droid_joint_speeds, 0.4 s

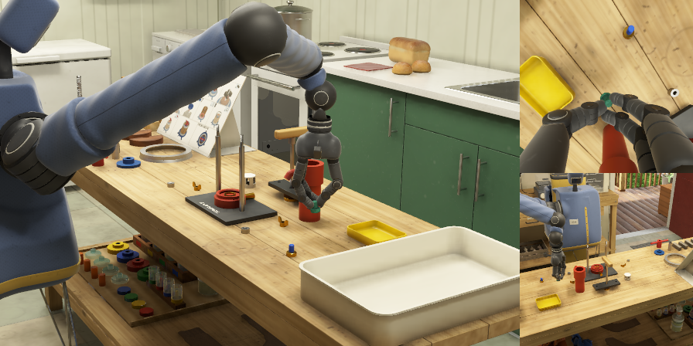R joints 134 42 -133 108 -71 27 7, 725 -320 96, -2 0 -100, -79 61 2, 0, tips 0 -10 174, 15 14 178, -15 2 174. Torso joints 446. Camera -332 -1966 742, 46 84 -28, 88 -48 0

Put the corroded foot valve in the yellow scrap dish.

[-0.11, -0.10, -0.15, -0.57, -0.01, 0.11, -0.49, 1.00, 0.000, 0.000, 0.000, 0.000, 0.000, 0.000, 0.000, 0.000, 0.000, 0.005]
